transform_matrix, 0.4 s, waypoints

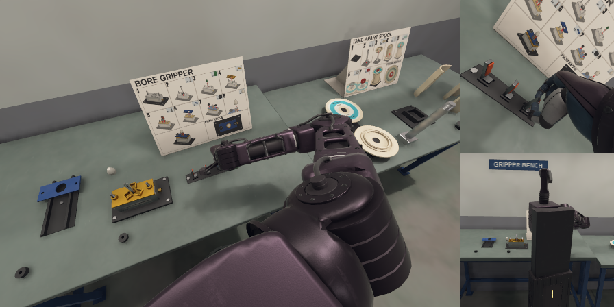R 412 -211 45, 0 0 -100, 96 -28 0, 3, tips 15 27 90, 16 47 92, 5 37 57, -8 34 51, -18 33 46. Base. Camera 107 -45 618, 45 -33 -83, -60 -80 0
matrix: 0.285 0.959 -0.002 0.412 0.959 -0.285 0.002 -0.211 0.002 -0.002 -1.000 0.045; gripper: 0.003; thumb: 0.015 0.027 0.090; index: 0.016 0.047 0.092; middle: 0.005 0.037 0.057; ring: -0.008 0.034 0.051; little: -0.018 0.033 0.046
base: 0.000 0.000 0.000

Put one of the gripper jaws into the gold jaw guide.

matrix: 0.155 0.988 0.003 0.433 0.988 -0.155 0.002 -0.196 0.002 0.002 -1.000 0.102; gripper: 0.000; thumb: 0.015 0.031 0.088; index: 0.016 0.043 0.090; middle: 0.005 0.038 0.054; ring: -0.008 0.035 0.049; little: -0.018 0.034 0.044
